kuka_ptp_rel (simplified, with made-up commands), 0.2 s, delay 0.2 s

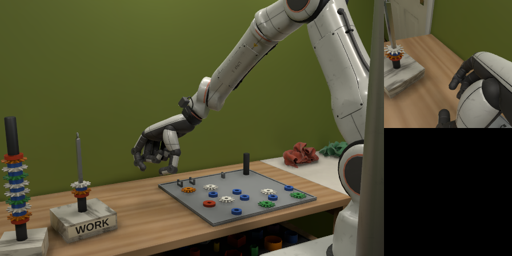R joints -7 22 106 49 42 -74, 635 234 112, -16 31 -94, 85 53 3, 30, tips 23 31 156, 23 102 158, 9 62 106, -14 57 94, -30 56 85. Torso joints 460. Base. Camera -384 588 448, 89 -42 -19, -43 -90 -1

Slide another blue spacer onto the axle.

PTP_REL {A1 5.11, A2 -0.58, A3 2.24, A4 1.56, A5 1.10, A6 -4.15}
GRIP(29.8)
